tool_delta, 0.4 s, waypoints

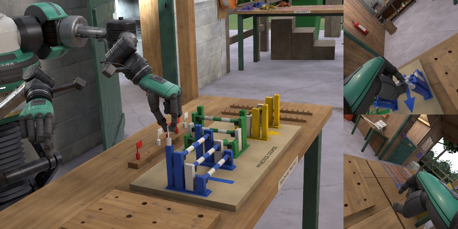R -303 373 969, 9 91 -41, 18 -42 -89, 12, tips 15 28 124, 15 66 125, 6 43 74, -10 40 66, -21 39 60. L -27 365 1075, 11 99 -5, -91 12 38, 0, tips 15 -37 124, 17 -55 126, 6 -45 63, -10 -43 56, -22 -41 51. Base. Camera 1345, -2 30 95, 100 6 0

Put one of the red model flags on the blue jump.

R500500500501500500499t500500500i500500500m500500500r500500500l500500500 L493505467500500500508t500506500i498491500m500502509r500502508l501502507 B500499500
